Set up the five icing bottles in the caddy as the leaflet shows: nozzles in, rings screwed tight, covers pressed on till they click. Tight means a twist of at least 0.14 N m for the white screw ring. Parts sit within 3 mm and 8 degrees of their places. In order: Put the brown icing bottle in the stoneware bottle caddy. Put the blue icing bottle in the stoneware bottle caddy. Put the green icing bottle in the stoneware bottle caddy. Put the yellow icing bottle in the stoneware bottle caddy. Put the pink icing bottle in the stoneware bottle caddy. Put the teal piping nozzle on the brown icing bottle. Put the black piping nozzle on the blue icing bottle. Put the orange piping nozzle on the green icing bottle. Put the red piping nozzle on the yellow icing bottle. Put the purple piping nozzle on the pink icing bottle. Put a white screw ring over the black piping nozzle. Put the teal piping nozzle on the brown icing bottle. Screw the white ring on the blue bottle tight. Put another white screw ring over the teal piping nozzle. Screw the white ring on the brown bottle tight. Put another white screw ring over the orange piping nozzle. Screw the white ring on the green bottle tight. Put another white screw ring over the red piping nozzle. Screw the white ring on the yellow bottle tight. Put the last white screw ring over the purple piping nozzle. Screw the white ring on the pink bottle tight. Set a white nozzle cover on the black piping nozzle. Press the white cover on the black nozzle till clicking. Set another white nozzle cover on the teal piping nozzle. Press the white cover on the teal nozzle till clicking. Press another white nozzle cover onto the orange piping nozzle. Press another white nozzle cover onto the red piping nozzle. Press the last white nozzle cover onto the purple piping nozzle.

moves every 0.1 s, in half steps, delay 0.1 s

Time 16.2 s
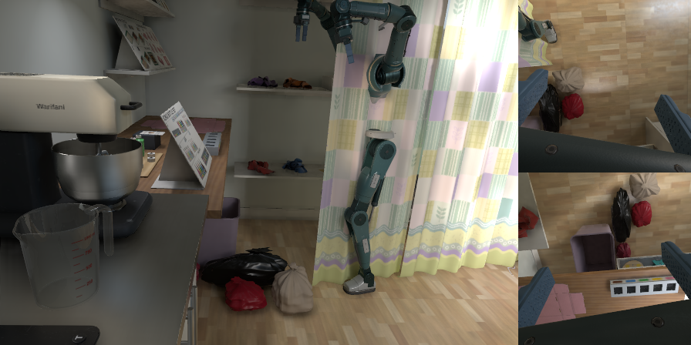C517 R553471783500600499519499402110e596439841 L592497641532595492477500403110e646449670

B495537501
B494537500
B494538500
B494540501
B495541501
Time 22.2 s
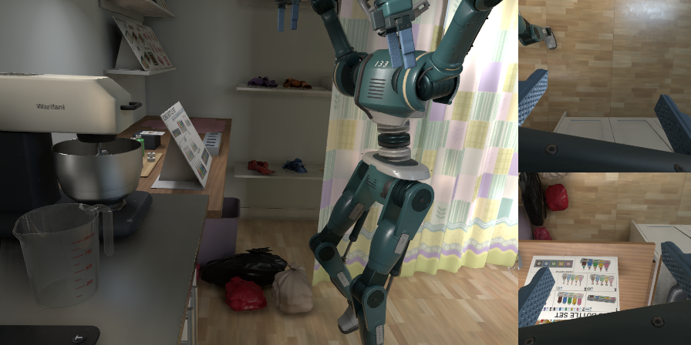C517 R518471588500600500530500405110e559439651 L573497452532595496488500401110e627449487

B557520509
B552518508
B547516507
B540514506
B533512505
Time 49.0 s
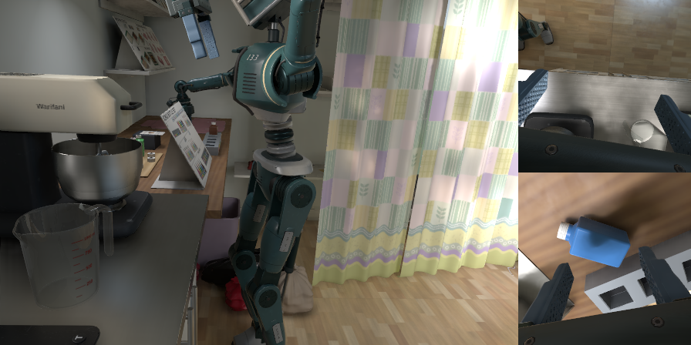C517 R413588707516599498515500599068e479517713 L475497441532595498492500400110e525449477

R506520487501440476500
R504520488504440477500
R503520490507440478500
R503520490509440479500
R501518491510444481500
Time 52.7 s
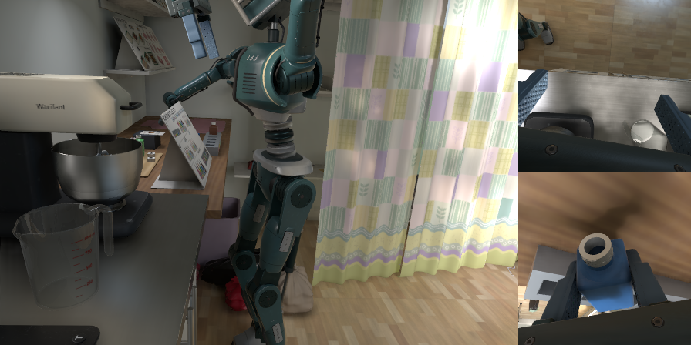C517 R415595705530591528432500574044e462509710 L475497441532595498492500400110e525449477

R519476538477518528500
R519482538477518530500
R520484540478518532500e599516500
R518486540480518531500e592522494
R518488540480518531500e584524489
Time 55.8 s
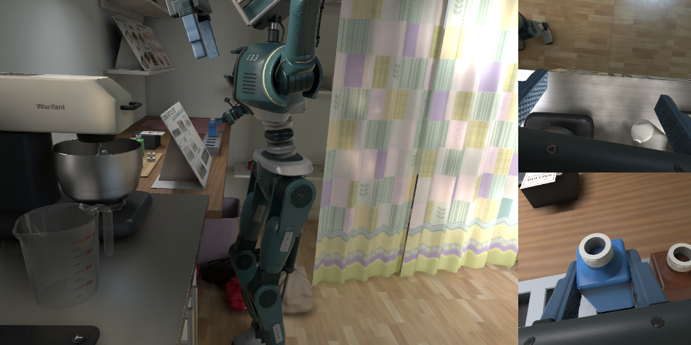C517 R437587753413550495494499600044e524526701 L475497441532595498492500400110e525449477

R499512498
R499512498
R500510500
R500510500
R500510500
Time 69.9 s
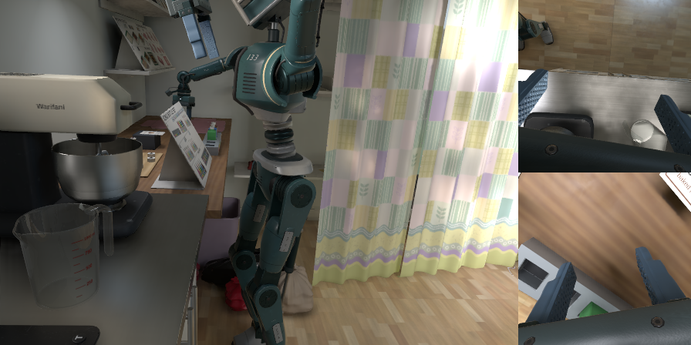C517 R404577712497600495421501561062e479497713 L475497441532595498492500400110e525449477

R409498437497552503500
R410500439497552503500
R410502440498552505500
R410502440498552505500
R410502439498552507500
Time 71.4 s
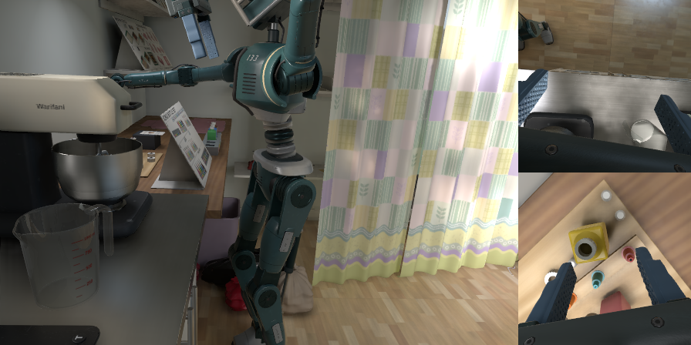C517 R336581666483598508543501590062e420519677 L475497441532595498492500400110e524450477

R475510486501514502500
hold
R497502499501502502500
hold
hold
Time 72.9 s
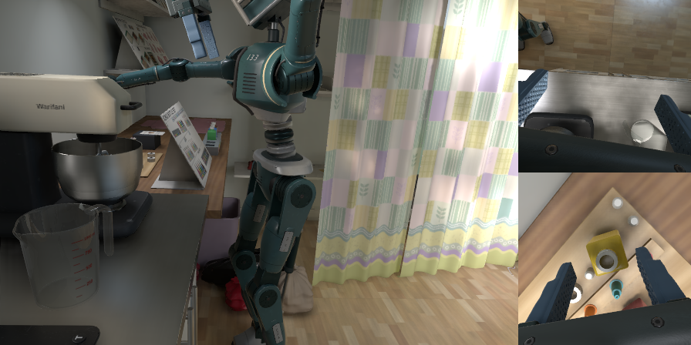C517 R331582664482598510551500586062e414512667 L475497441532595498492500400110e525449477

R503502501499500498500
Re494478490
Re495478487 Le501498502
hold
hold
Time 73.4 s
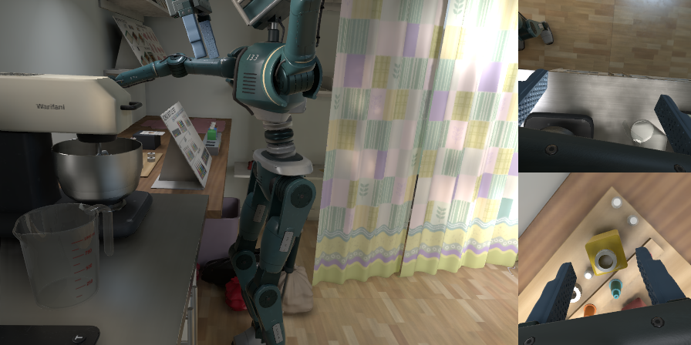C517 R331582664482598510551500586062e413507664 L475497441532595498492500400110e524449477

hold
hold
R502518499500492500500
R504538499501486502500
R503556501501488502500
R500562500
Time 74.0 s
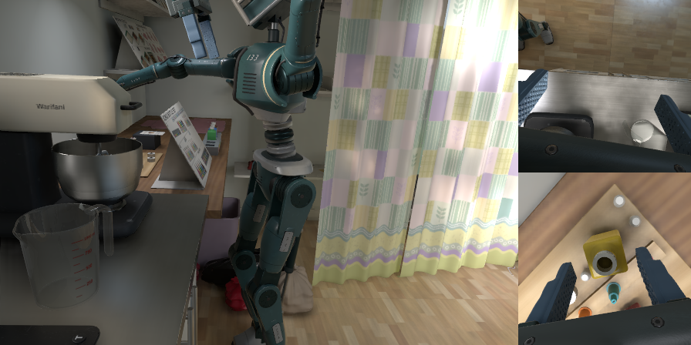C517 R332587663481598509545500589062e413508664 L475497441532595498492500400110e524449477

R499554498500498500500
R500538500
R500518500
hold
hold
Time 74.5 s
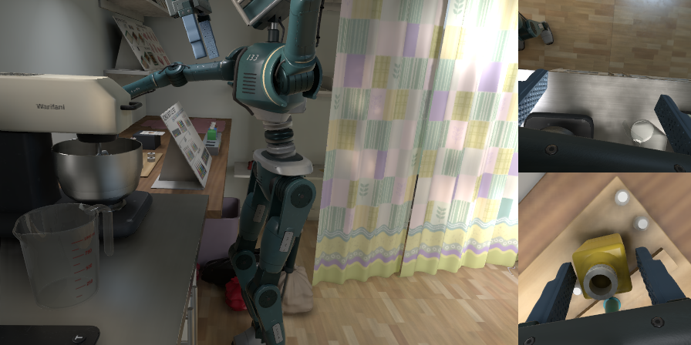C517 R332598663481598509544500590062e412516661 L475497441532595498492500400110e524449477

R500498500500500500471
hold
R500500500
hold
hold
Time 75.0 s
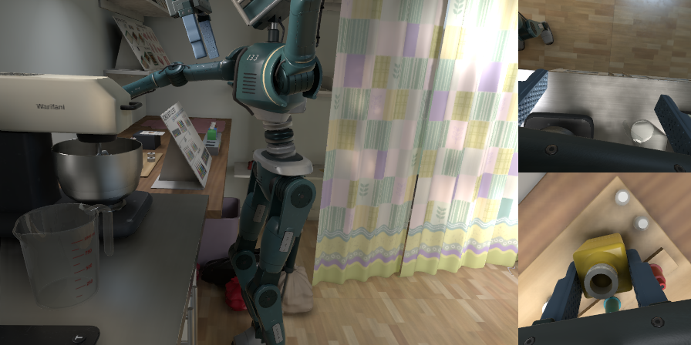C517 R332598663481598509544500590044e412516661 L475497441532595498492500400110e524449477

hold
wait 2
R500482500
R501462502
R504442505500502500500
R513432506500504500500e514454542
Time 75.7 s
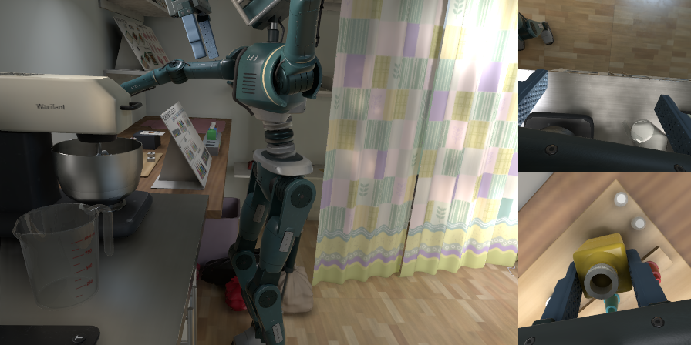C517 R332593664481598509544500590044e412513663 L475497441532595498492500400110e524449477

R540438519500510500500e531456574
R566452532500518500500e553462597
R586470544500524500500e566480603
R594480547499526498500e570486593
R596488548499528498500
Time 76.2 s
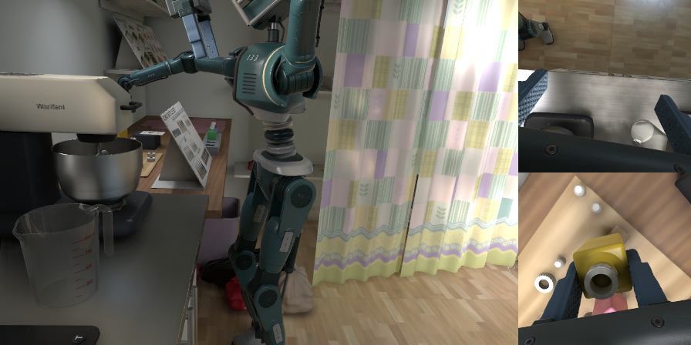C517 R347580671482598512556500583044e423503682 L475497441532595498492500400110e524449477

R598494548499528498500
R599498551500528500500
R599500550500528500500
R599504550499528498500
R597506550499528498500
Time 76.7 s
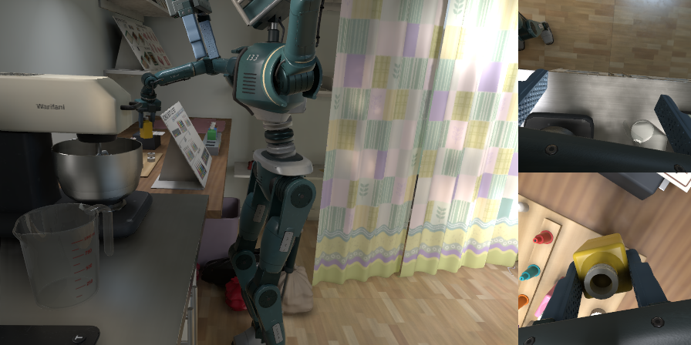C517 R372579684485598516575501566044e444505702 L475497441532595498492500400110e524449477

R597506550499528498500
R599506550499526498500
R598508548499526498500e599538524
R597510550500528500500e603540516
R596510548500528500500e604532509
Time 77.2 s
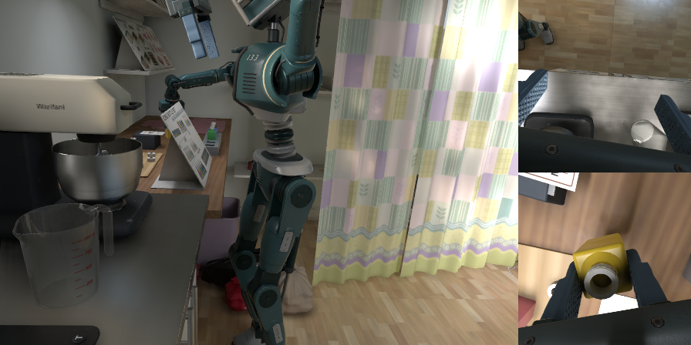C517 R398581696490598518589501546044e470514712 L475497441532595498492500400110e524449477

R596510548499528498500e600522502
R596510548499526498500e597518495
R596512548502526499500e598518488
R593512547502526499500e594512483
R588512543500526500500e586506479
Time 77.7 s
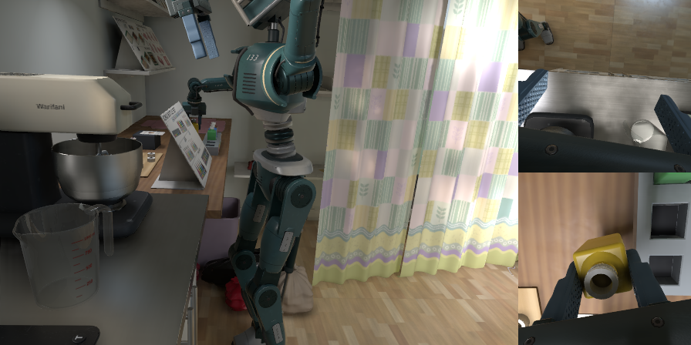C517 R421584708494598520597501525044e497521712 L475497441532595498492500400110e524449477

R575510537499522498500e574502480
R561508530500518500500
R542506520500512500500
R527504513500508500500e521486494
R513500506
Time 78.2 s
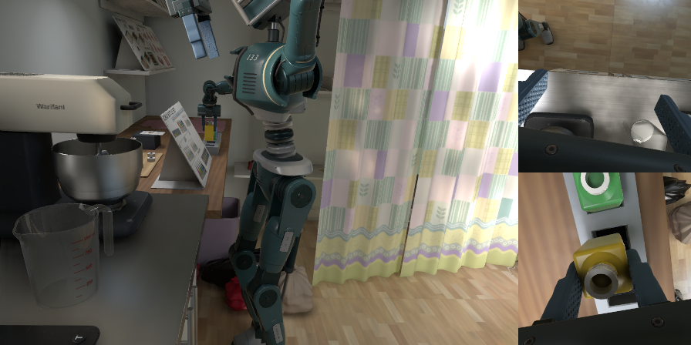C517 R440586717498598521600501506044e515522706 L475497441532595498492500400110e524449477

hold
R500498500
hold
hold
R501504502
R502508506e497488503
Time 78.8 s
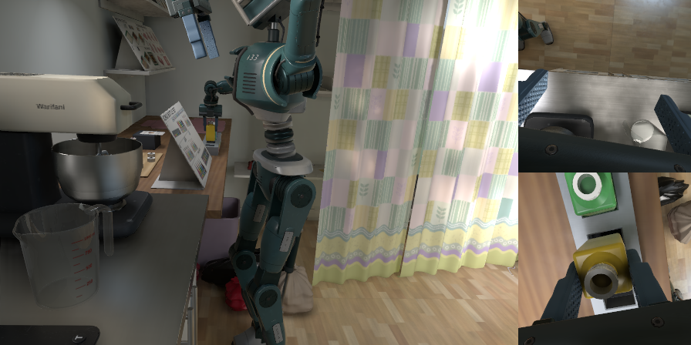C517 R441586718498598521600501505044e516520706 L475497441532595498492500400110e524449477

R502510506e495486504
R501510502e495486504
R500510500
R500510500
R500510500
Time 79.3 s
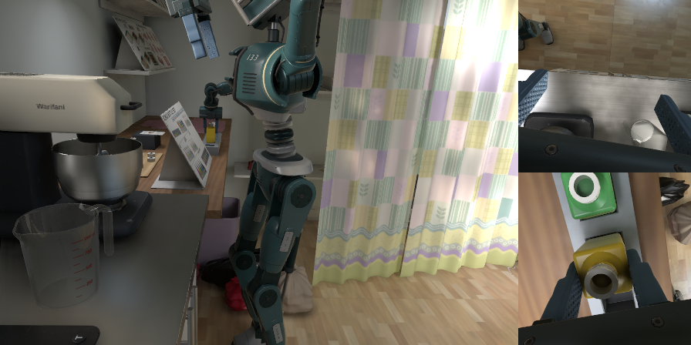C517 R441589718498598521600500505044e515517707 L475497441532595498492500400110e524449477

R500510500
R500510500
R500510500
R500510500
R500510500
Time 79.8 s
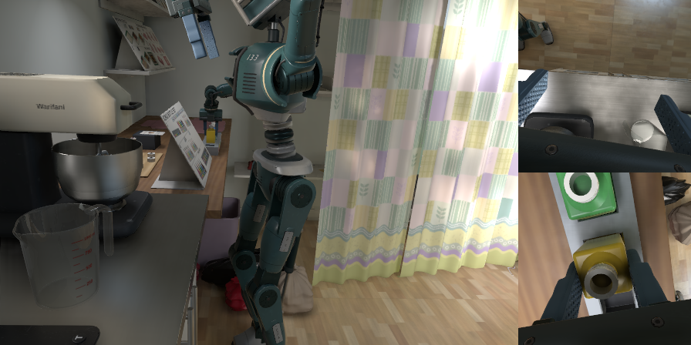C517 R441592718498598521600501505044e514518707 L475497441532595498492500400110e524449477

R500512500e491494504
R500512500e493488505
R500510500
R500510500
R500510500e491492504
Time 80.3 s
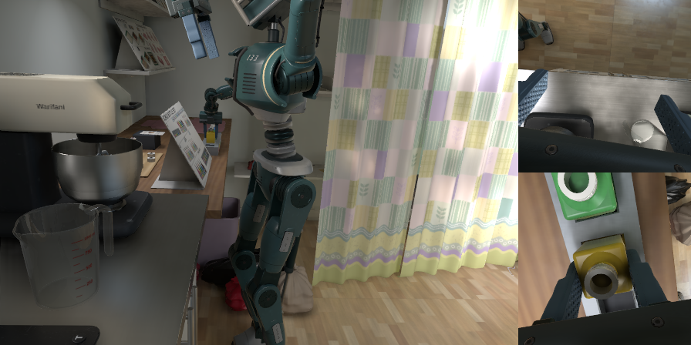C517 R441596719498598521600501505044e513517708 L475497441532595498492500400110e524449477

R500508500e487486505
R500504500e491490504
R500504500e496496501
hold
hold
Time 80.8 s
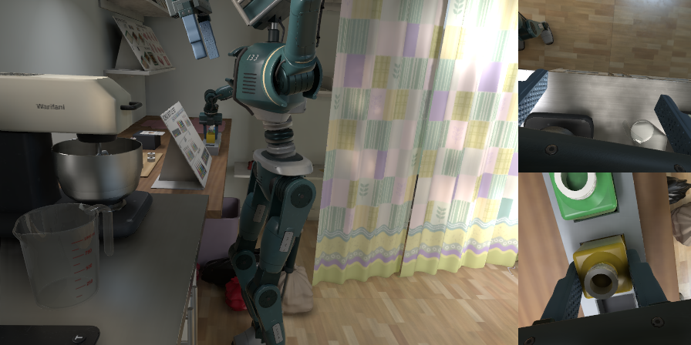C517 R441597718499598521600500505044e511515709 L475497441532595498492500400110e524449477

hold
R500504500500500500510
R498500501
R498484501
R500462500
R502444499
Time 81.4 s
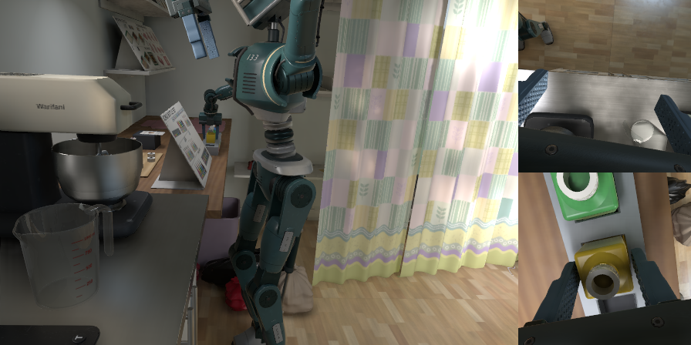C517 R441596719499598521600500505054e511514709 L475497441532595498492500400110e524449477

R495434498e514486497
R472440489e487496505
R447454480497500499500e456502515
R423468468495500498500e427506522
R414478461493502498500
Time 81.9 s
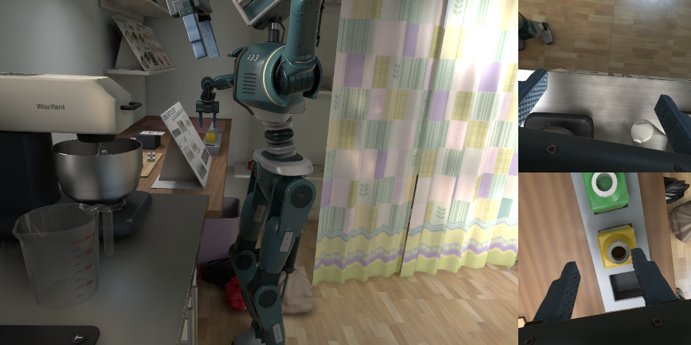C517 R435581716499598521600500505054e509512710 L475497441532595498492500400110e524449477

R409484454494502500500
R410488449494502500509
R411492447494502500500e401498504
R411494442494502500500e402502497
R416498438494502500500
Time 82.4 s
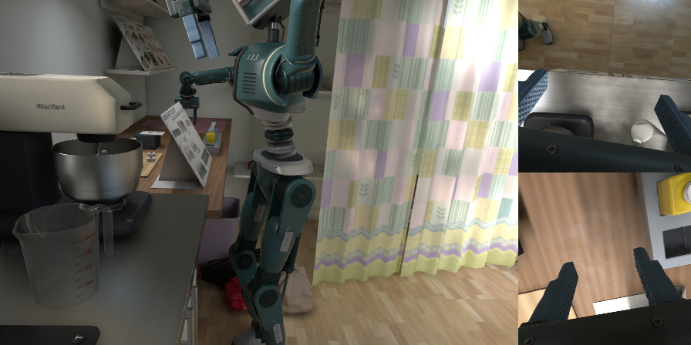C517 R412577704499599515600500504063e484511714 L475497441532595498492500400110e524449477

R416498434494500500500
R421502430494500500500
R425502428494502500500
R427504423494502500500
R431506422494502500500
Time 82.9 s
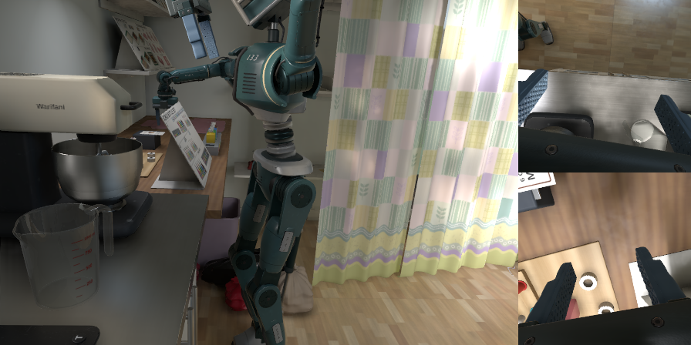C517 R390577687500600509600500502063e459509709 L475497441532595498492500400110e524449477

R433508417494502500500
R437508415494502500500
R441510415494500500500e430492448
R447510420494500500500e438494447
R458512431494500502500e447498452
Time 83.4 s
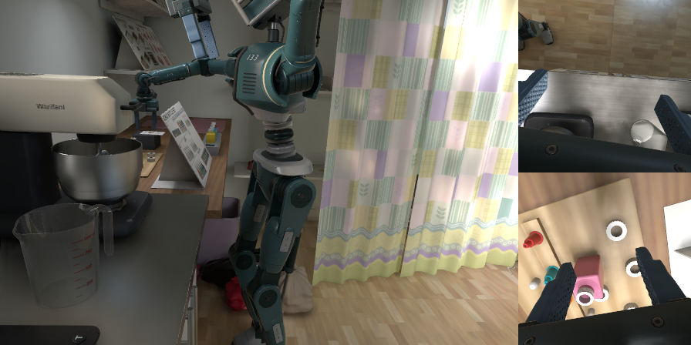C517 R373579665500600504600500501063e437507697 L475497441532595498492500400110e524449477

R467512444496502501500e461500461
R479512463496502501500
R489510476
hold
R499502496
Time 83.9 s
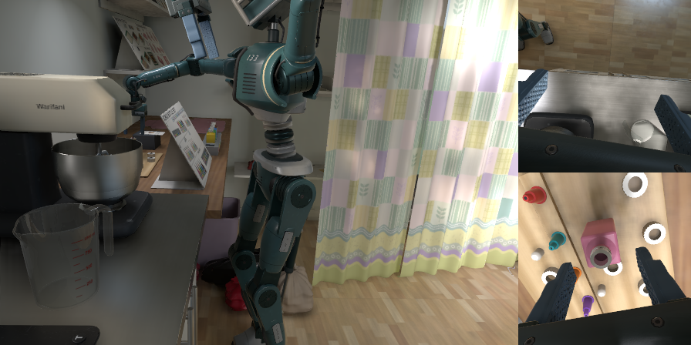C517 R365582652500600500600500500063e428507688 L475497441532595498492500400110e524449477

hold
hold
R497518503500504500500
R493540503500508500500
R494558502500508500500
R498564501
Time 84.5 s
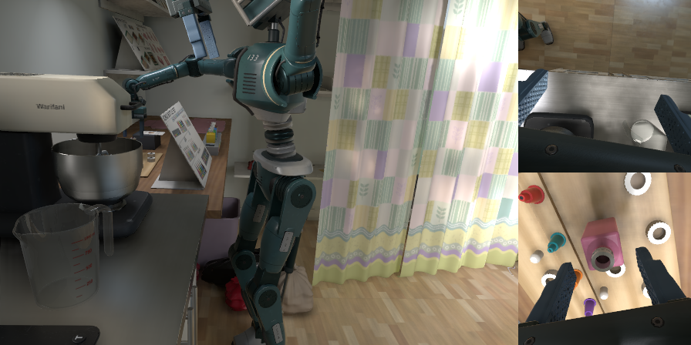C517 R364586652500600500600500497063e426508687 L475497441532595498492500400110e524449477

R500554500
R500538500
R499518498
hold
R500500500
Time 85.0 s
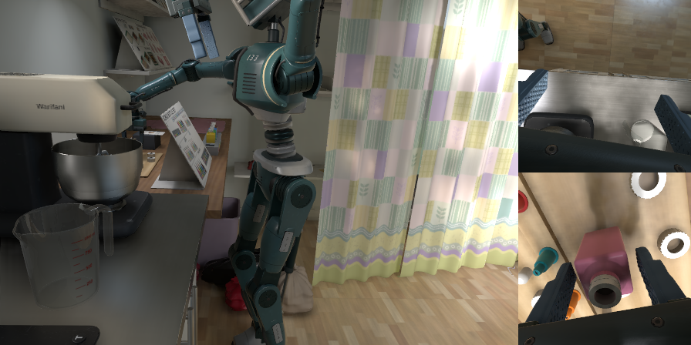C517 R364598652500600500600500495063e424512684 L475497441532595498492500400110e524449477

R501500502500500500471
hold
hold
hold
hold
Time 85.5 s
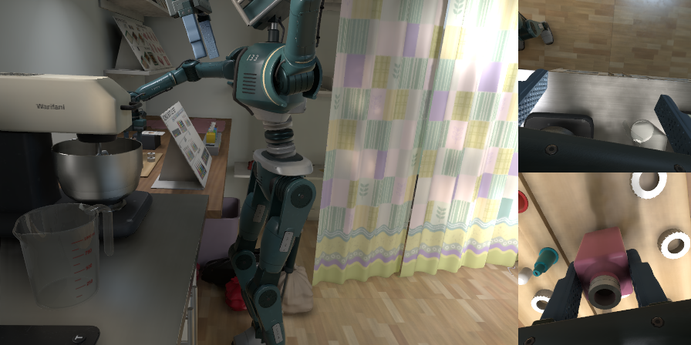C517 R364598652500600500600500495044e424512684 L475497441532595498492500400110e524449477

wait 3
R502484506
R508470516
R522462541500498500500
R537464567
R549470582500498500500
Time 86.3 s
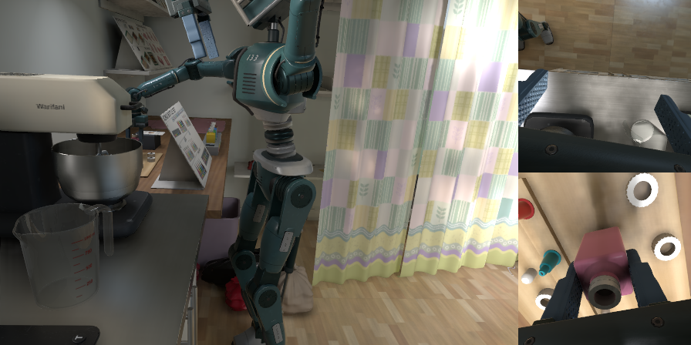C517 R366593656500600500600500496043e428511688 L475497441532595498492500400110e524449477

R557476585500498500500
R564480582500496500500
R569482578
R573486572499496498500
R578490568
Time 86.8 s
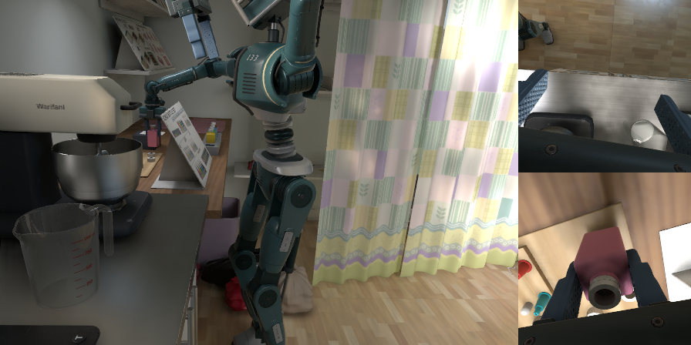C517 R381587678499600500600501498043e448509704 L475497441532595498492500400110e524449477

R587492563500498500500
R593492556500498500500e606506530
R596492548500496500500e605508521
R597494540e608510514
R600496532500496500500
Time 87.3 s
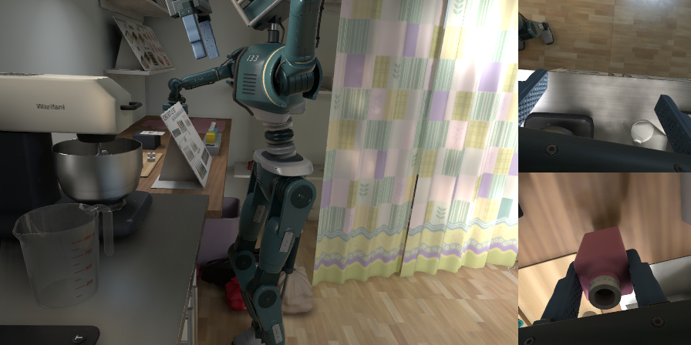C517 R405585693499600500600501501043e474510713 L475497441532595498492500400110e524450477

R603500527
R602500518499498498500e601494491
R597502512499498498500e595494485
R584504506e581494481
R568506504500498500500
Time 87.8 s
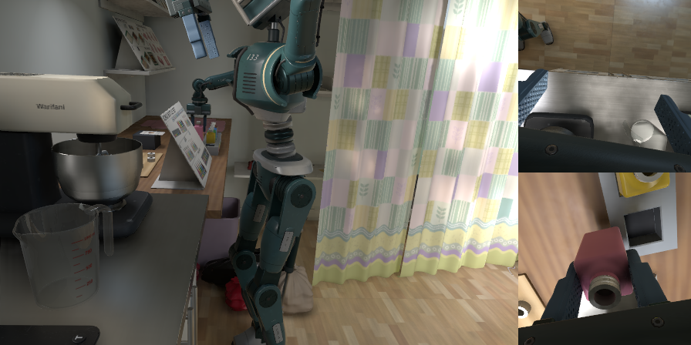C517 R431585699499600500600501504043e502509712 L475497441532595498492500400110e524449477

R546506502
R526508501
R513506499
hold
hold
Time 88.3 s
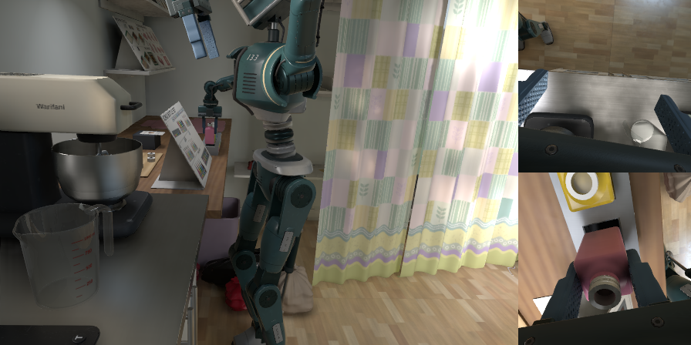C517 R442587700499600500600501505043e513507709 L475497441532595498492500400110e524449477

hold
R498500501
R500504504
R500508506
R500508506
R500508504
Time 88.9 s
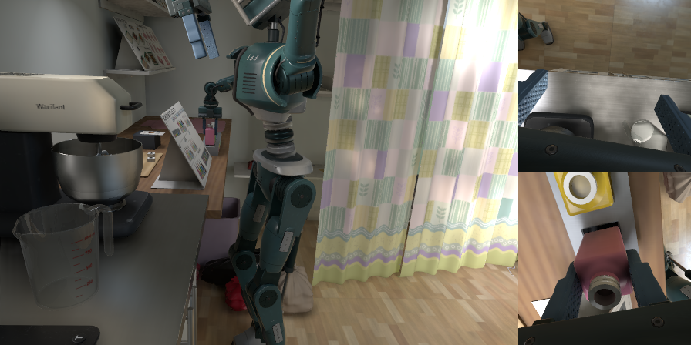C517 R442588701500600500600500505043e513507709 L475497441532595498492500400110e524449477

R499510503
R500512500
R500510500
R500510500
R500510500
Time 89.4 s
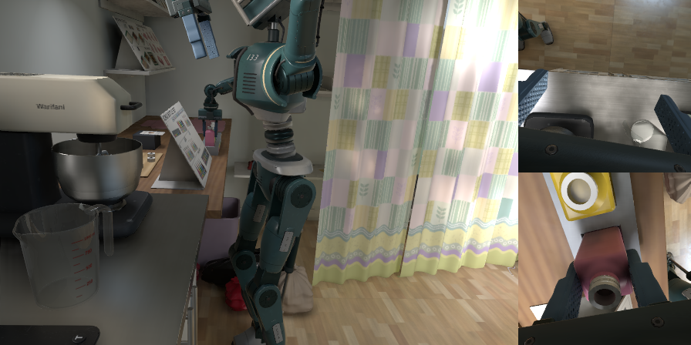C517 R442591701500600500600500505043e512508709 L475497441532595498492500400110e524449477

R500510500
R500510500
R499510498
R499510498e498506501
R500512500e494510500
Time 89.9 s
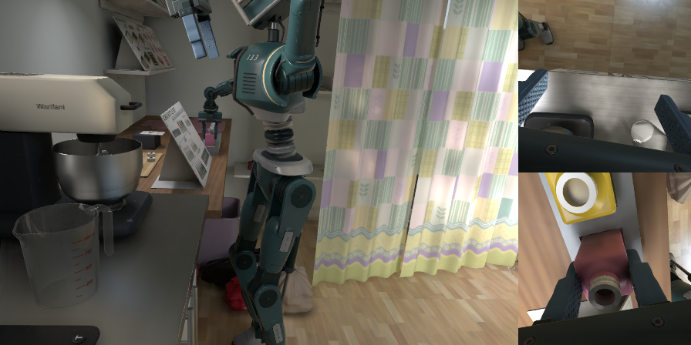C517 R442594701500600500600500505043e510508710 L475497441532595498492500400110e524449477

R500512500e498506501
R500510500e498504501
R502508499
R500506500
R500504500
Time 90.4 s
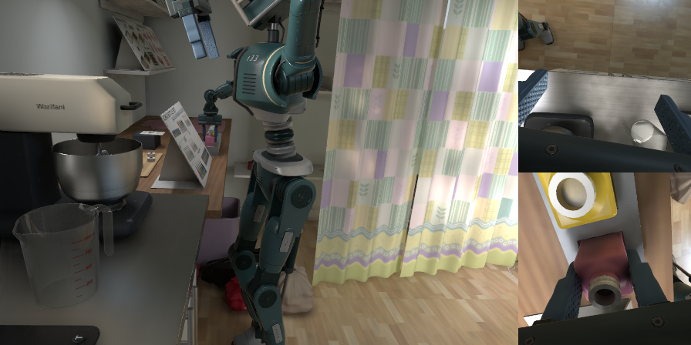C517 R442597701500600500600500505043e510510710 L475497441532595498492500400110e524450477

hold
R500502500
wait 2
R500502500500500500510
R500498500
R500484500
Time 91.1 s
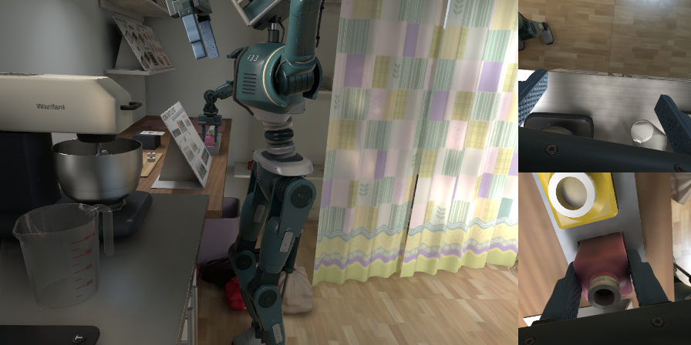C517 R442597701500600500600500505049e509510710 L475497441532595498492500400110e524450477

R500464500
R500444500
R498434501e517492493
R484442498
R464458495
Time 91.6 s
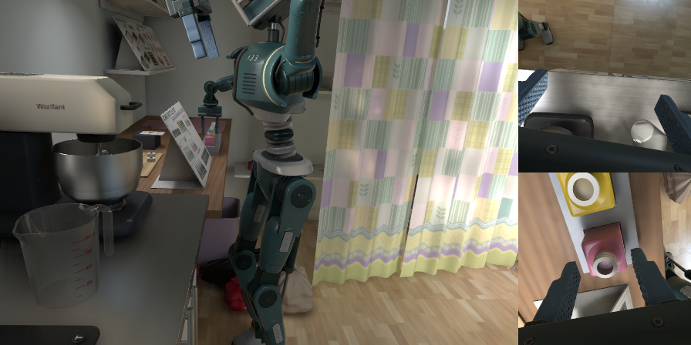C517 R442585701500600500600500504053e513507709 L475497441532595498492500400110e524449477

R437478492
R414492488
R402500480e396512519
R399504477500500500479e396514513
R400506475e393506505
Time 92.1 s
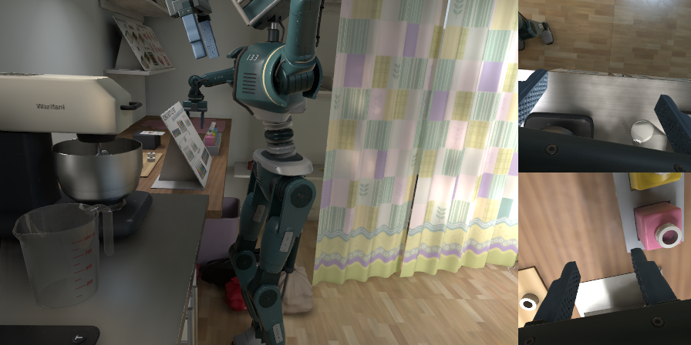C517 R422581698500600500600500505053e496508713 L475497441532595498492500400110e524449477

R400510470e392500497
R403512465e392502488
R405512464e397502482
R408512461
R408514456
